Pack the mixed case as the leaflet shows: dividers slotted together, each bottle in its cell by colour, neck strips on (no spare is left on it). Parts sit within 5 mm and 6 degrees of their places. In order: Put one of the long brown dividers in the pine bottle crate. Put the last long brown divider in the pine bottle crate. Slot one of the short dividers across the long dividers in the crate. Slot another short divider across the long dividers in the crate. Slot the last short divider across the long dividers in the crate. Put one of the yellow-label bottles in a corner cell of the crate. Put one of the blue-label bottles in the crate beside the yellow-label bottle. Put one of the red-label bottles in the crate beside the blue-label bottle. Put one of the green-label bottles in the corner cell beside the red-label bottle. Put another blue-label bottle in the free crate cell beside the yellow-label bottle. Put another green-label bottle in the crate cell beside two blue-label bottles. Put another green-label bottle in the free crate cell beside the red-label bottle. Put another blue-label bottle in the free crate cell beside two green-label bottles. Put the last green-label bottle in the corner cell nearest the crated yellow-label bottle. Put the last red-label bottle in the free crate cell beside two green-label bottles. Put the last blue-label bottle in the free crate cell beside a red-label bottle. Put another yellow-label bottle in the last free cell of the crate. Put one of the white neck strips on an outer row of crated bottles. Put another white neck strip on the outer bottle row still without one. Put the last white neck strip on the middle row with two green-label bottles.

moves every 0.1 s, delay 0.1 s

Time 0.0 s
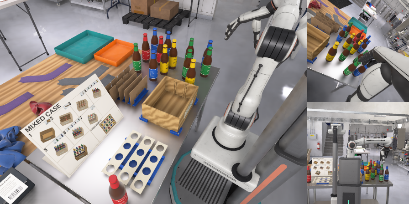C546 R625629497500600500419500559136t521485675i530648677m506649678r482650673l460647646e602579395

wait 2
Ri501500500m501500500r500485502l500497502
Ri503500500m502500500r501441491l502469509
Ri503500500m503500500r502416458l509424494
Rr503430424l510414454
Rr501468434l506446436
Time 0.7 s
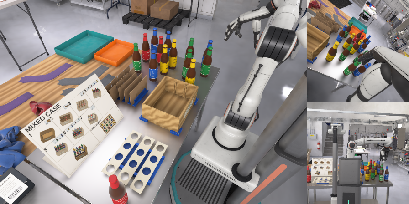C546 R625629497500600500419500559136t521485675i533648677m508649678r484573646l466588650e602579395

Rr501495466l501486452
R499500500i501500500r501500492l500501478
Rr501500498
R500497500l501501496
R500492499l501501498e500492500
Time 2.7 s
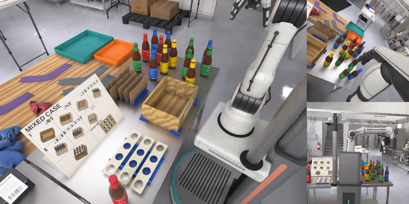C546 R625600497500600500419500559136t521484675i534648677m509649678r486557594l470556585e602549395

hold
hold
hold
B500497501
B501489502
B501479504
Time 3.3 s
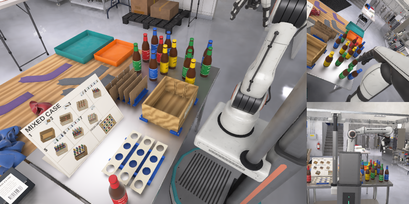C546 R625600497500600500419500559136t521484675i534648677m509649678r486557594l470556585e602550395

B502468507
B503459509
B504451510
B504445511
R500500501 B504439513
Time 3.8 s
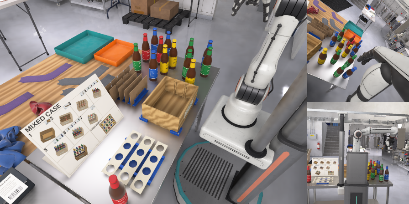C546 R631600513500600500418500557136t521484675i534648677m509649678r486557594l470556585e612550410

B505436514
B505434514
B505434514
B505437513
B504442512
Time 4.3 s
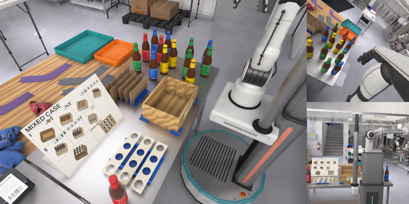C546 R642600541500600500415500553136t521484675i534648677m509649678r486557594l470556585e629550441

B504446512
B503453510
B502462508
B502471506
B502481504
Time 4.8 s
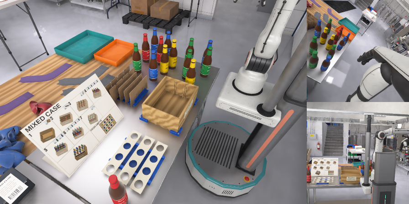C546 R651600568500600500413500549136t521484675i534648677m509649678r486557594l470556585e641550465

B501492502
hold
hold
hold
hold
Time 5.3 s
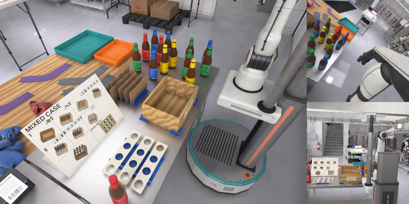C546 R652600573500600500412500548136t521484675i534648677m509649678r486557594l470556585e643550469

R485503498t500505501i500492501m500495500
R470506495t500510501i500487501m500489500
R457509493t500512501i500486500m500488500
R449512493501500501500t500513500i500489500m500488500
R446513492t500512500i500488500m500488500
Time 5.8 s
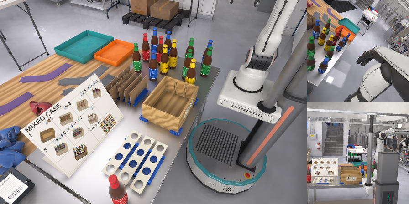C546 R644602573501600499412501548126t522492676i534637678m509641678r486557594l470556585e641550464

R446512490t500513500i500487500m500488500
R446512490t500513500i500488500m500488500
R447512490502500502500t500512500i500488500m500488500
R447513489t500511500i500488500m500488500
R447512487t500510500i500488500m500488500
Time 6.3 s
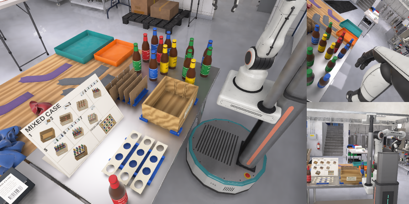C546 R612610567501600500412501548083t522514677i534616678m509620678r486557594l470556585e642551454

R447513487501500503500t500510500i500488500m500488500
R448513487t500509500i500488500m500488500
R447513485t500509500i500488500m500488500
R447513484t500509500i500488500m500488500
R449513484502500503500t500510500i500487500m500488500
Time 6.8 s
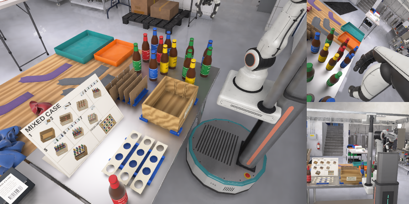C546 R583618560500600500412500548049t521529677i534596678m509601678r486557594l470556585e648551452

R448513484t500510500i500494500m500488500
R449513483t500511500i500495500m500495500
R449514482t500511500m500495500
R449514481t500502499i499496499m500497499r500501499l500500499
R449513480501500503500t501511496i499493497m500491497r500501497l500500497
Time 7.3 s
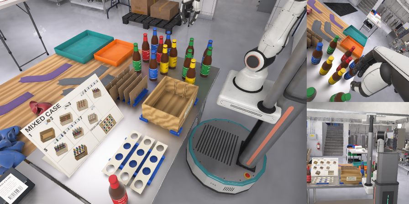C546 R555625552499600502412498548020t522545677i534584678m509587678r486557594l470556585e649550459

R449513479t500503500i500501500m500499500r500501500l501500500
R450513479t500507499i500498500m500498499r500500499l501500499
R451514479t501511497i499496499m500496498r500500496l501501497
R452514478500500503500t499498501i500502501m500502501r500500501l500500501
R451513477
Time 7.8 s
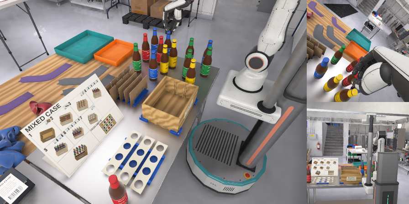C546 R527633541498600502412497548004t522555674i533579677m509580676r486557592l470556583e641550469

R452513476r500500503l500500502
R452514475501500502500l500500501
R452514475
R453513475
R453513474500500503500
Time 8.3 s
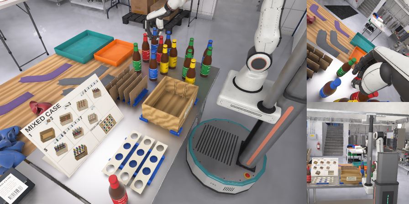C546 R503640529497600503413496548013t521549676i533584678m509584678r486557594l469556585e625552475

R454513473
R454514472
R455515472501500502500
R456516472
R457518471
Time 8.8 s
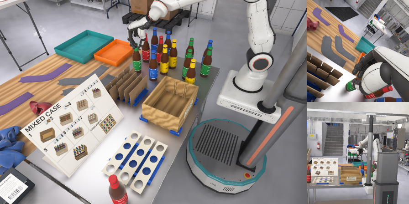C546 R474648514496600504413494548013t521549676i533584678m509584678r486557594l469556585e605558477

R458520472
R460525472500500503500
R462529474
R468536477
R475540482
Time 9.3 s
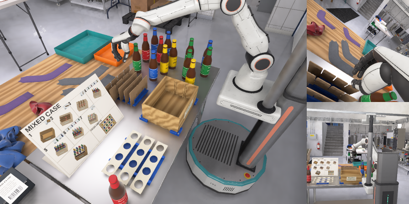C546 R451661498495600504413493548013t521549676i533584678m509584678r486557594l469556585e585571474

R484539488
R492531494
R498515498
R501505500
hold
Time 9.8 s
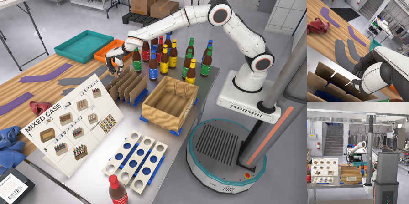C546 R443679492494600504413493548013t521549676i533584678m509584678r486557594l469556585e575581472

hold
hold
hold
R502497501
hold
hold
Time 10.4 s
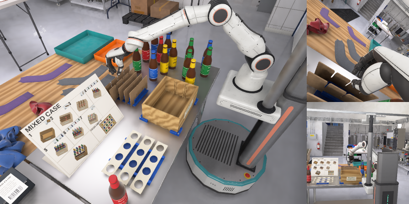C546 R443678492493600504413492548013t521549676i533584678m509584678r486557594l469556585e575580472

hold
R505507498
R507515495501500500500
R506519496
R502516499
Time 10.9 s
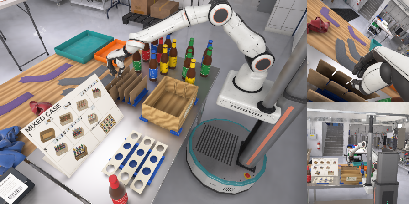C546 R444682491493600504413492548013t521549676i533584678m509584678r486557594l469556585e575580472

R502510501
hold
hold
hold
Rt500503500i500496500m500497500
Rt500505500i500494500m500495500
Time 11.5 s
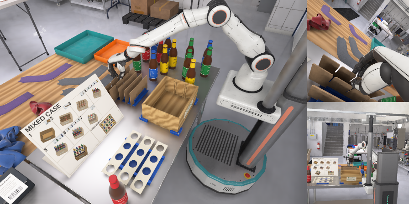C546 R445687491493600505413492548013t521549676i533584678m509584678r486557594l469556585e574582472

Ri500493499m500495500
Rt500504500i500493499m500495500
Rt500504500i500495500m500495500
Rt500499500i500499500m500498500
Rt501508497i499497498m500497498r500500498l501500498
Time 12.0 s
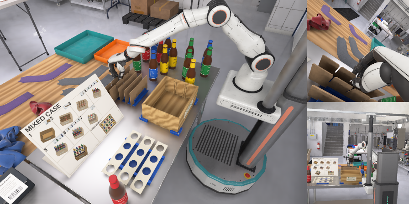C546 R445687491493600505413492548001t521554677i534576678m509577678r486557594l469556585e574582472

Rt502518493i498493496m500494495r500500496l501500496
Rt503525490i497489495m499491494r500500496
Rt503522492r500500496l501501496
Rm499490496r500500496l501501496
Rr500500496
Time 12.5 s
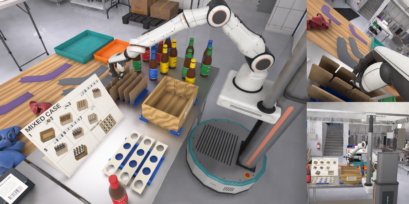C546 R445687491493600505413492548000t521557675i533575677m508576677r486557589l470556581e574582472

Rr500501496l500501497
R501497500r500501496l500501497
R501488500
R501476500r499501496l500501497
R501463500
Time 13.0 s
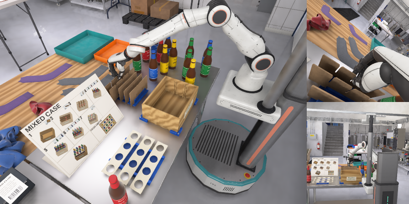C546 R445685491493600505413492548000t521557676i533575677m509576677r486558583l470558575e574581471

R502456501
R502453500t502521492r500502498l500501499
R502455500
R501463500
R501473501
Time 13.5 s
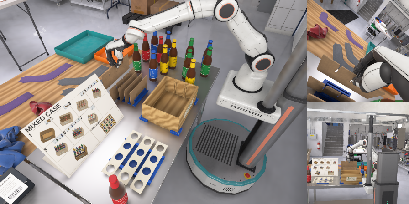C546 R445665491493600505413491548000t521557676i533575677m509576677r486559580l469559573e580575471

R501485501
hold
hold
hold
R514497493
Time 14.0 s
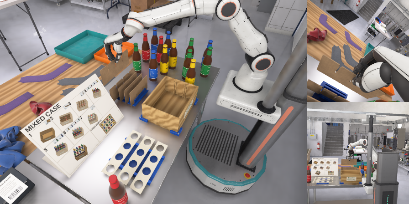C546 R445656491493600505413492548000t521557676i533575677m509576677r486560579l469560572e581574471

R528496485
R539495478501500500500
R545496474
R548496473501500499500
R548496473501500498500
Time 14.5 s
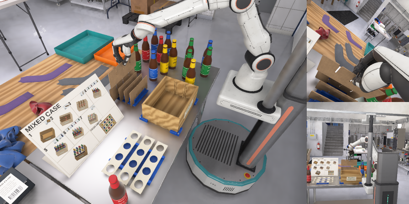C546 R460655482492600506413490548000t521557676i533575677m509576677r486560579l469560572e595563468

R548496473
R549496472
R549496472501500498500
R549496473501500497500
R549496472501500497500
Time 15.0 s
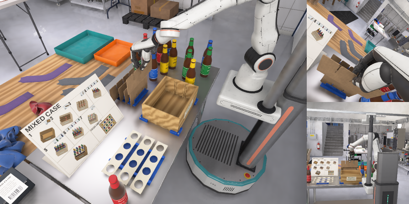C546 R484653468492599507413490548000t521557676i533575677m509576677r486560579l469560572e617553464

R549496472
R549498472500501497500
R546500474500501497500
R538505479500500497500
R528508485
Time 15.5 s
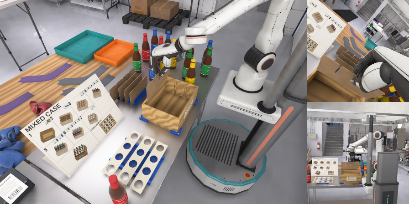C546 R510652453494599509413490549000t521557676i533575677m509576677r486560579l469560572e636550466

R514507493500500498500
R504502498
hold
hold
R501504502500500498500
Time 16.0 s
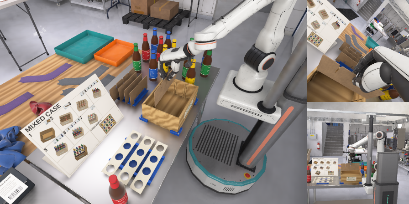C546 R520654448495599510413491548000t521557676i533575677m509576677r486560579l469560572e640550467

R501507503500500498500
R501508503
R501507501
R501506500
R501504500499500501500
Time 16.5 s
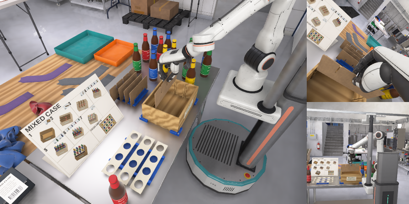C546 R520658448497599510413493548000t521557676i533575677m509576677r486560579l469560572e638550466

R501503502498500501500
R501502503497500501500
R502503503497500502500
R503504503498500502500
R502505503
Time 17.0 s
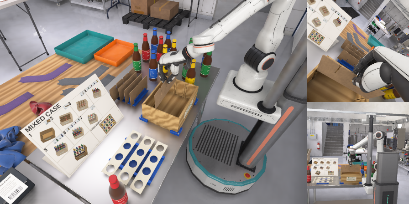C546 R520660449496600507413493549000t521557676i533575677m509576677r486560579l469560572e638550466

R502506503499500501500
R502509502
R501510501
hold
R501502501
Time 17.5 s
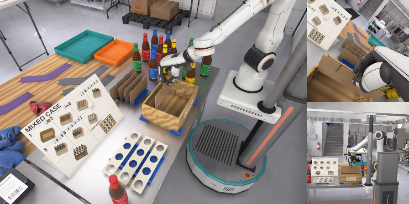C546 R521665449494600505413492549000t521557676i533575677m509576677r486560579l469560572e638550466

hold
hold
R501511501
R501524501
R501532501
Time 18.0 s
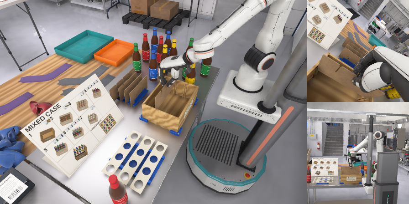C546 R521669449494600505413492549000t521557676i533575677m509576677r486560579l469560572e636550465

R500531501
R501528501
R501525501
R501519500
R501513500
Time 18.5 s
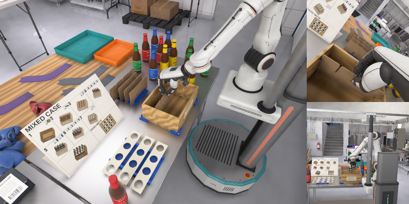C546 R521685450495600505413493549000t521557676i533575677m509576677r486560579l469560572e625551461

R502507501
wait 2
R501500501
Rt501515495i498492497m499493497r500501500
Rt500505498i499497499m500498499
Rt500499500i500501500m500501500r500499500
Ri500502500r500499500
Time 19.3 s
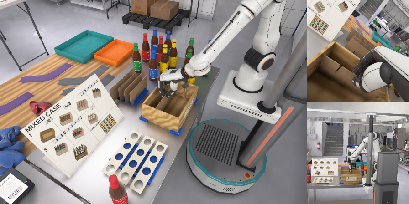C546 R521687449494600505413492549000t521556676i533575678m509576677r486561580l469560573e623552460

Rt500498500i500502500m500502500
Rt500498500i500502500m500502500
Rt500496500i500504500m500504500
Ri500503500
Ri500504500m500504500r500500505l501497504
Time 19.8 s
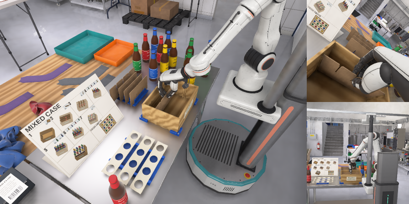C546 R521688449494600505413492549007t521552676i533580678m509580678r486560580l469560573e622552460

Rr500499505l500498504
R501497500t501499500i501502500r500498510l501497508
R500486500t501499501l500499505
R499475501r499499506l500500504
R496472504l501500502
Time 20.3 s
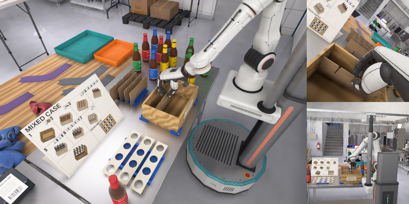C546 R520684449494600505413492549012t521550676i534583678m509583678r486557590l469556581e624552461

R489476508t500499500r500500503l501500502
R475485515l501500502
R463492521l500500502
R457497525
R455498527
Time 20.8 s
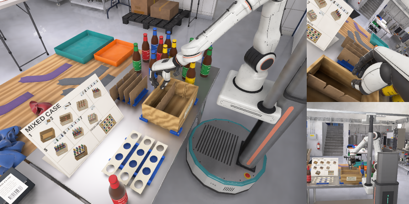C546 R508675456495600505413493549013t521549677i534583678m509583678r486557594l469556584e624552463

R455499526l501499501
R455500526500500502500
R456500526
R456499527500500502500
R456499526
